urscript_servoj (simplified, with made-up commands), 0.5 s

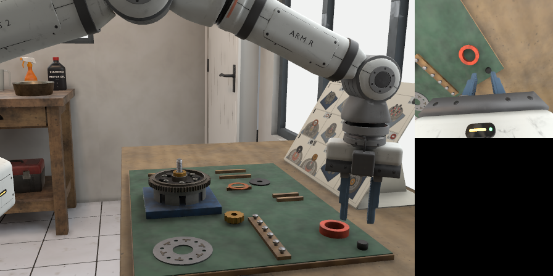R joints -4 65 51 0 65 -66, 784 56 891, -1 0 -100, 94 -34 -1, 31. Torso joints 539. Base. Camera 522 -593 1155, 2 98 -21, 100 -2 0
servoj([-0.0766, 1.1392, 0.8848, 0.0027, 1.1291, -1.1448])
rq_move(183)
set_torso([0.539])
set_base([0.000, 0.000, 0.0000])

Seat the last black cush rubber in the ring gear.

servoj([-0.0660, 1.1906, 0.8210, 0.0002, 1.1362, -1.1533])
